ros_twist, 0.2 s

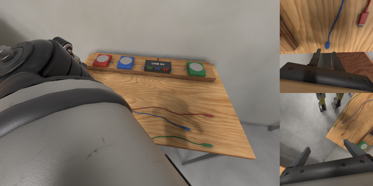R 379 -139 477, 0 0 -100, 0 100 0, 110. L 56 685 71, -15 30 -94, -91 -42 1, 37. Base. Head 53 52. Camera 85 60 509, 37 49 -79, 80 -60 0

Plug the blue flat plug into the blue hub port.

right_twist: {linear: {x: 0.000, y: 0.000, z: 0.000}, angular: {x: 0.00, y: 0.00, z: 0.00}}
right_gripper: {position: 0.110}
left_twist: {linear: {x: -0.030, y: 0.030, z: -0.021}, angular: {x: 0.02, y: 0.00, z: 0.14}}
left_gripper: {position: 0.037}
cmd_vel: {linear: {x: 0.000, y: 0.000}, angular: {z: 0.00}}
head: {pan: 0.00, tilt: 0.00}
